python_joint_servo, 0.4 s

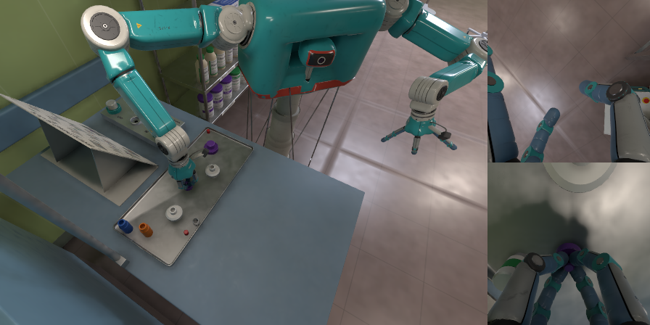R joints 42 99 -85 117 78 -44 61, 272 -500 882, 1 1 -100, 89 -47 1, 7, tips 0 -10 123, 10 0 123, 0 10 124, -10 0 123. L joints 57 56 -63 123 -125 103 25, 419 273 993, 27 28 -92, 66 -75 -4, 36, tips 0 25 124, 96 0 108, 0 -24 123, -96 0 108. Torso joints 539. Base. Camera 724 -461 1578, -56 21 -81, 30 95 3
right.servo_j([0.731, 1.732, -1.485, 2.050, 1.364, -0.774, 1.062])
right.gripper.move(0.007)
right.move_thumb(0.000, -0.010, 0.123)
right.move_index(0.010, 0.000, 0.123)
right.move_middle(0.000, 0.010, 0.124)
right.move_ring(-0.010, 0.000, 0.123)
left.servo_j([0.999, 0.978, -1.094, 2.150, -2.177, 1.793, 0.428])
left.gripper.move(0.036)
left.move_thumb(0.000, 0.025, 0.124)
left.move_index(0.096, 0.000, 0.108)
left.move_middle(0.000, -0.024, 0.123)
left.move_ring(-0.096, 0.000, 0.108)
torso.move(0.539)
base.move(0.000, 0.000, 0.000)

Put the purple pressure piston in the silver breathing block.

right.servo_j([1.065, 1.725, -1.874, 2.048, 1.365, -0.704, 1.083])
right.gripper.move(0.000)
right.move_thumb(0.000, 0.000, 0.118)
right.move_index(-0.003, 0.000, 0.116)
right.move_middle(0.000, -0.005, 0.115)
right.move_ring(0.002, 0.000, 0.115)
left.move_index(0.096, 0.000, 0.109)
left.move_middle(0.000, -0.025, 0.123)
